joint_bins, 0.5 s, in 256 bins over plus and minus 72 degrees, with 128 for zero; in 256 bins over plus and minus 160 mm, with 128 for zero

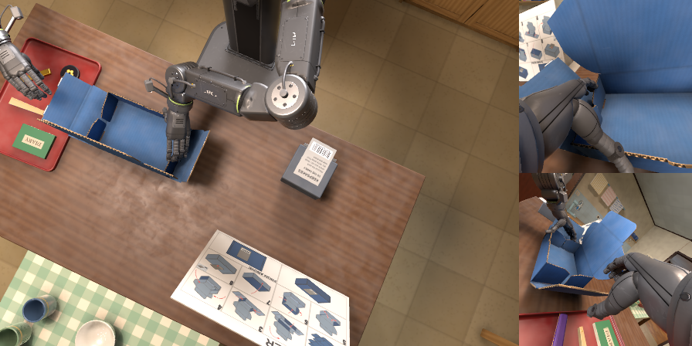R joints 79 78 -85 94 145 -47 -70, 518 -307 160, 22 38 -90, 46 77 44, 64, tips 12 1 105, 18 78 105, 3 77 105, -10 78 103, -23 79 90. L joints 95 24 -115 118 37 -78 149, 500 14 66, 24 -37 -89, -86 -52 -2, 81, tips 15 31 89, 17 -109 90, 3 -111 91, -11 -111 88, -26 -105 71. Torso joints 659. Base. Camera 607 341 1047, -12 -5 -99, -41 91 1

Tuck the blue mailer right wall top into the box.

94 121 149 112 148 119 97 202 128 128 128 128 128 128 128 128 128 128 128 128 128 128 128 128 128 128 128 128 128 128 255 127 128 128 129 128 128 128 128 128 128 128 128 128 128 128 127 128 128 128
